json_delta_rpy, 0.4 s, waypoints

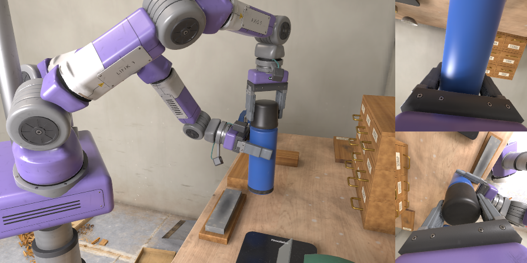R 575 -170 280, 2 7 -100, -98 21 -1, 73. L 588 -187 184, 69 -69 -21, 71 70 0, 77. Camera 57 -859 530, 39 86 -33, 91 -42 -1

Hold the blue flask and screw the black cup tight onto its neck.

{"right": {"position": {"x": -0.6, "y": -1.5, "z": -2.2}, "rotation": {"roll": -0.4, "pitch": 0.5, "yaw": -49.1}, "grip": 0.68}, "left": {"position": {"x": -0.1, "y": 1.1, "z": 2.3}, "rotation": {"roll": -0.1, "pitch": 0.0, "yaw": 0.2}, "grip": 0.71}}
